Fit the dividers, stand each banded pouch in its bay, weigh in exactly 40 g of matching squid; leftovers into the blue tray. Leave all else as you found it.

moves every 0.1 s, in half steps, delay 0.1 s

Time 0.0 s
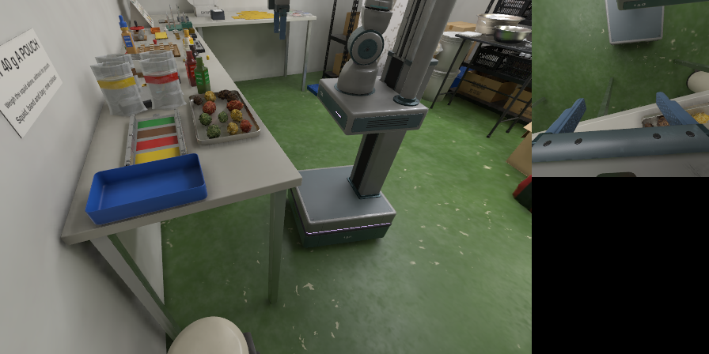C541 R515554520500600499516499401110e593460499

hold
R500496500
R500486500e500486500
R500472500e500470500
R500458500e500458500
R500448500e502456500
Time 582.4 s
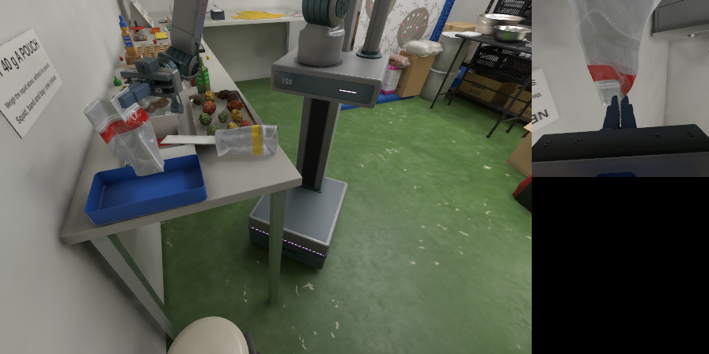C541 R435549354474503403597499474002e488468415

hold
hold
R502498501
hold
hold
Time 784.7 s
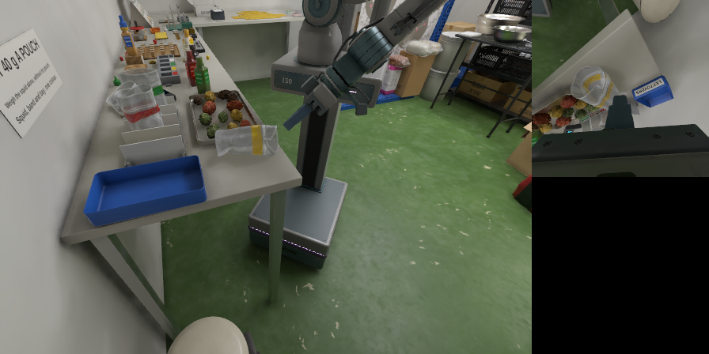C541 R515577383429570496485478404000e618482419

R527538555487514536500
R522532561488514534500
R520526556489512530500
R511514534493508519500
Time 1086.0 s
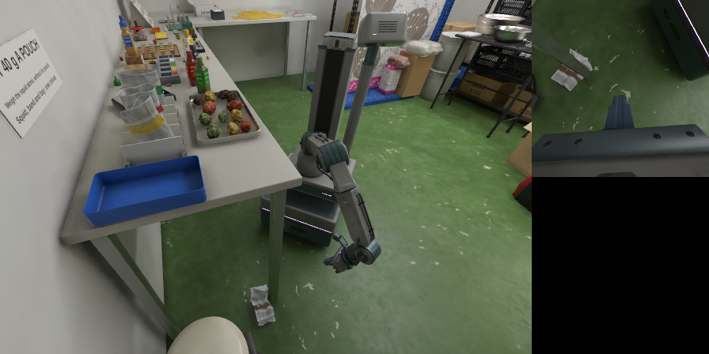C541 R567739381456585528559504581000e561626417

R500544500503460512500
R498540500503462514500
R500542498505462514500
R500540498505460512500
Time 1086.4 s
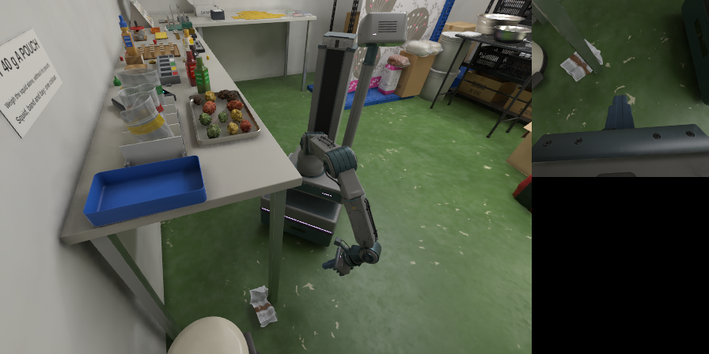C541 R566747382442580516534506594000e569631415

R500542500505460512500e531530493
R500540498503460512500
R500542498505460512500
R498540498503460512500
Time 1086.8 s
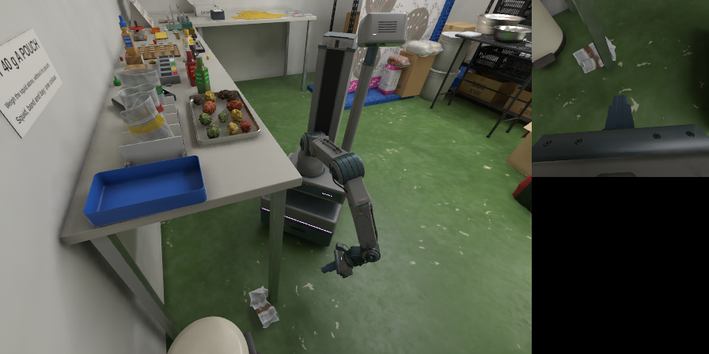C541 R566756381432574501506504600000e576637414

R496542498503460512500
R496548500503464514500
R492556499501470516500
R486566501496476518500
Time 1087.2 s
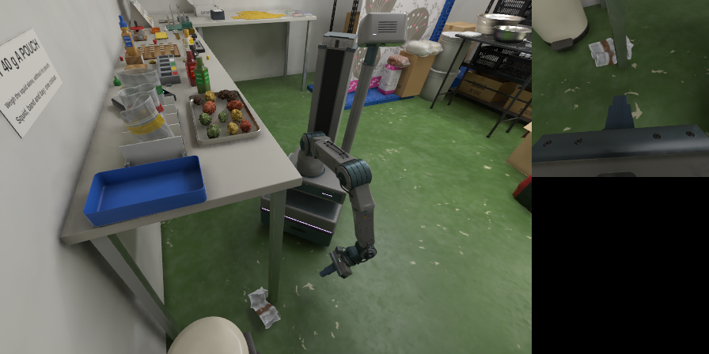C541 R565765381428568484479501598000e584644413

R482572502492480519500
R478578504490482521500e536596499
R474578504490482521500
R472576501490482519500
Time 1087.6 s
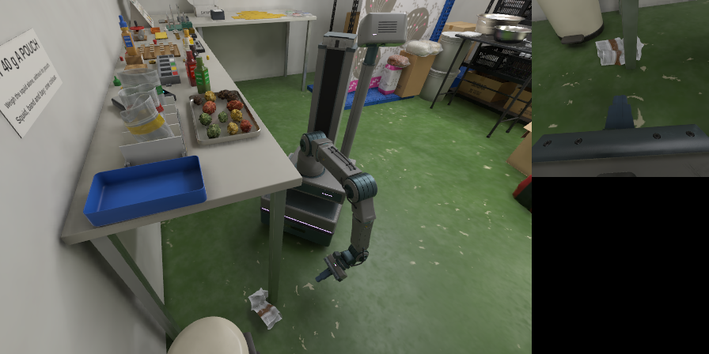C541 R562779381423556470464501593000e592660413

R474574502492482519500
R476570504492484517500
R480562504493486515500
R488536501495490510500
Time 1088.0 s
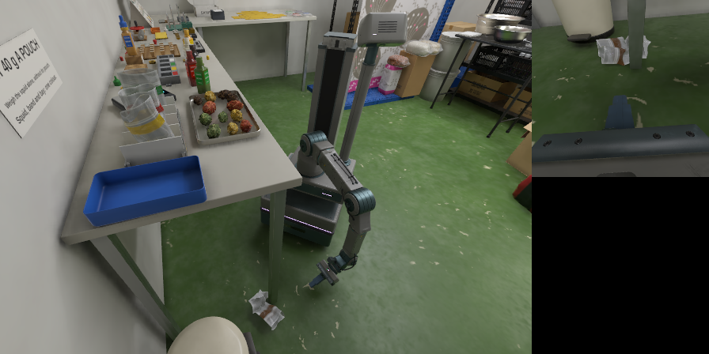C541 R556794382421544458453500588000e597682415

R496514500
hold
hold
hold
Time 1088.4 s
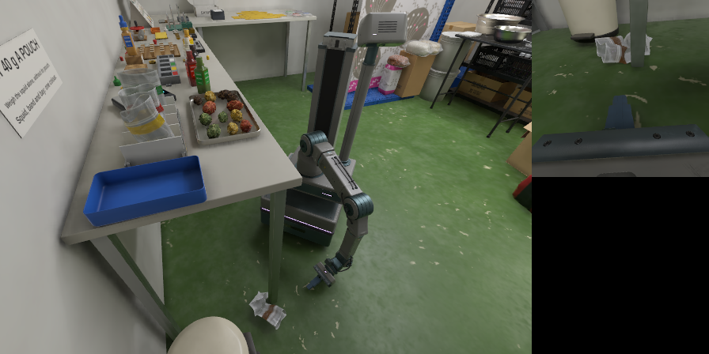C541 R554799382421539453449500586000e599689417

hold
hold
hold
hold
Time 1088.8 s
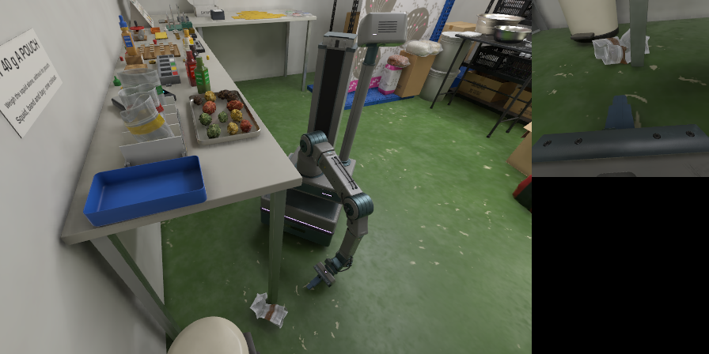C541 R554799382421539453449500586000e599689417

hold
hold
hold
hold
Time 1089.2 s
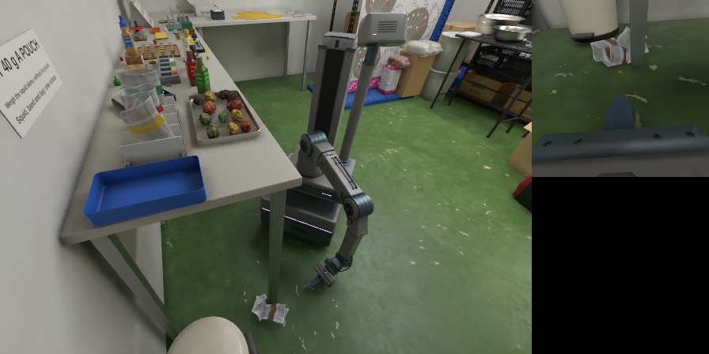C541 R554799382421539453449500586000e599689417

hold
hold
hold
hold
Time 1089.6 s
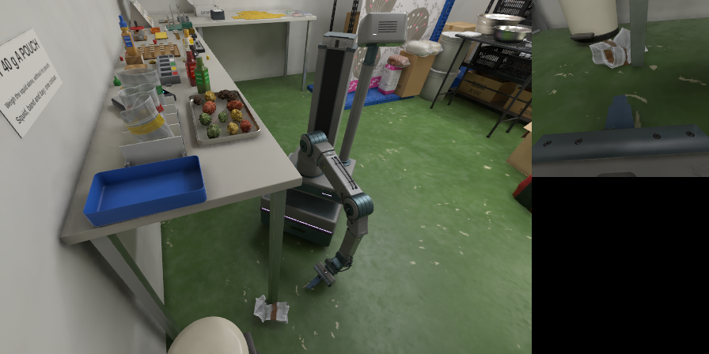C541 R554799382421539453449500586000e599689417

hold
hold
hold
hold
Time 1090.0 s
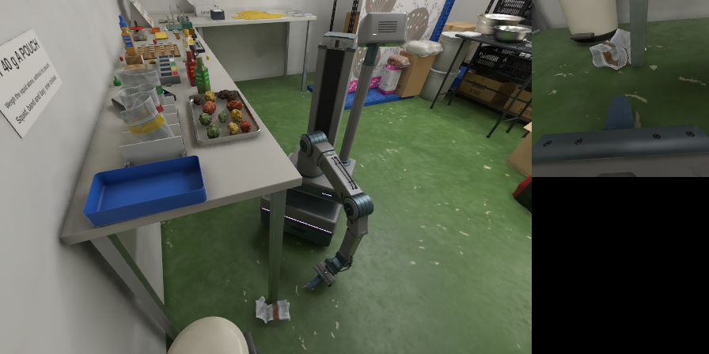C541 R554799382421539453449500586000e599689417

hold
hold
hold
hold
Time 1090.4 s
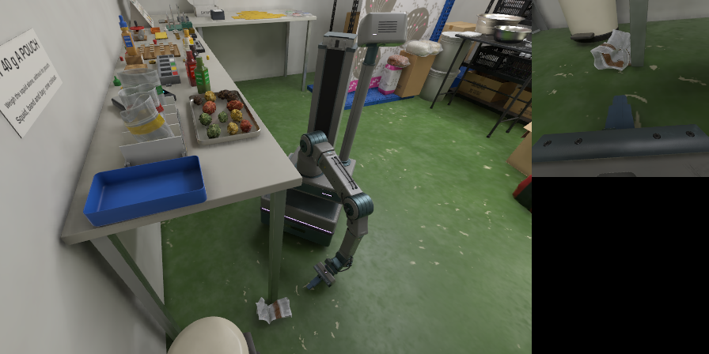C541 R554799382421539453449500586000e599689417

hold
hold
hold
hold
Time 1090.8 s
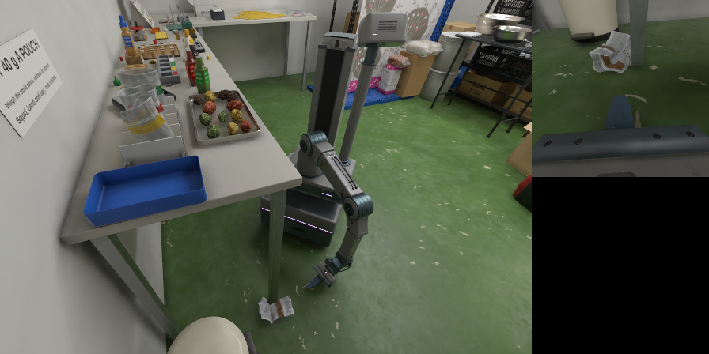C541 R554799382421539453449500586000e599689417

hold
hold
hold
hold
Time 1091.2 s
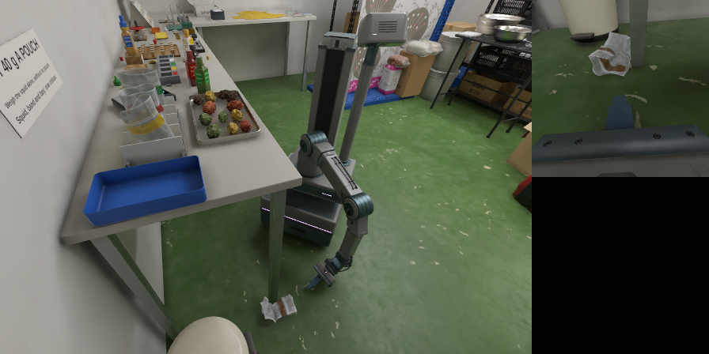C541 R554799382421539453449500586000e599689417

hold
hold
hold
hold
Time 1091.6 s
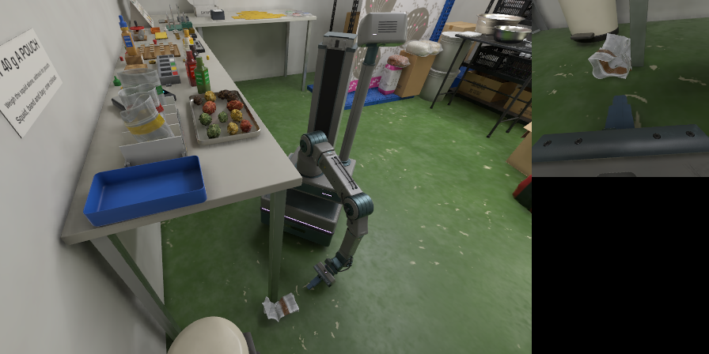C541 R554799382421539453449500586000e599689417

hold
hold
hold
hold
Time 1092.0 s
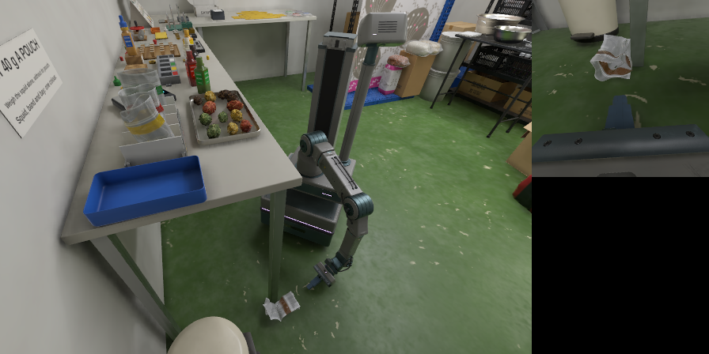C541 R554799382421539453449500586000e599689417

hold
hold
hold
hold
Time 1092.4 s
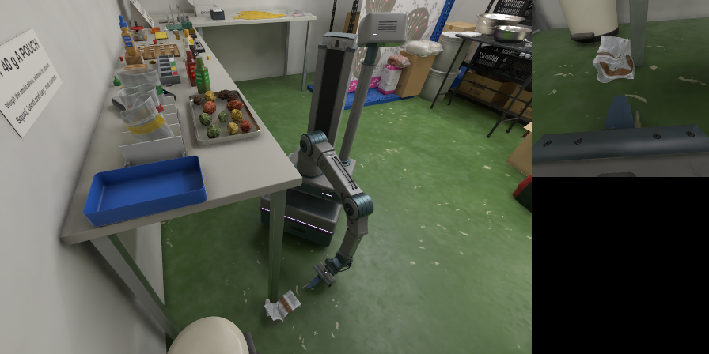C541 R554799382421539453449500586000e599689417

hold
hold
hold
hold
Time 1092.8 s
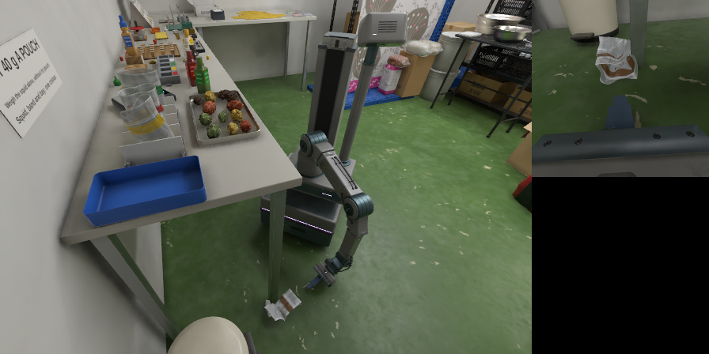C541 R554799382421539453449500586000e599689417

hold
hold
hold
hold
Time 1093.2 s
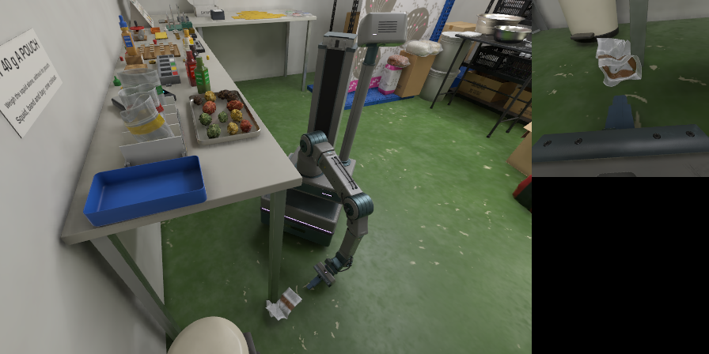C541 R554799382421539453449500586000e599689417

hold
hold
hold
hold
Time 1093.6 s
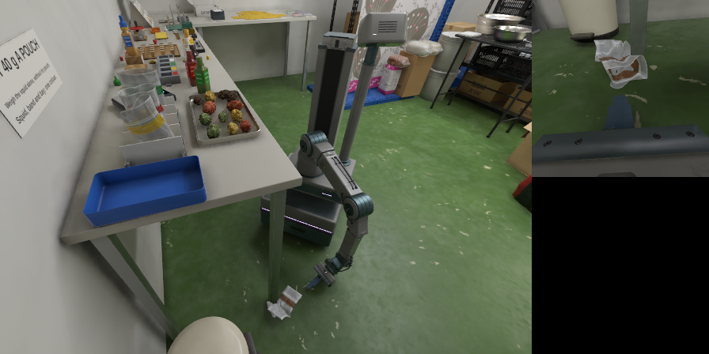C541 R554799382421539453449500586000e599689417

hold
hold
hold
hold
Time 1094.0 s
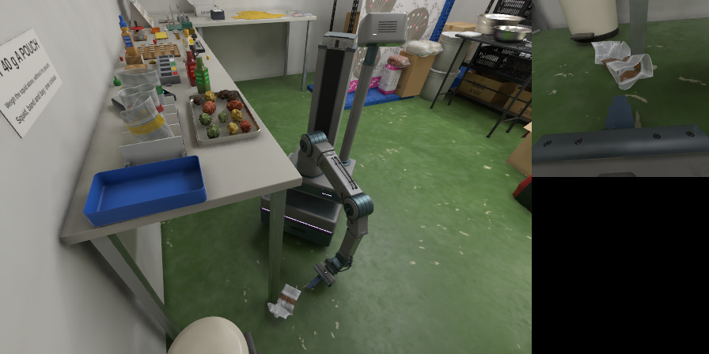C541 R554799382421539453449500586000e599689417

hold
hold
hold
hold
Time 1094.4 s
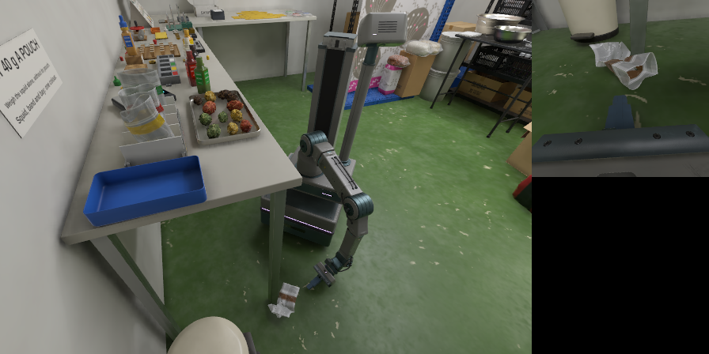C541 R554799382421539453449500586000e599689417

hold
hold
hold
hold
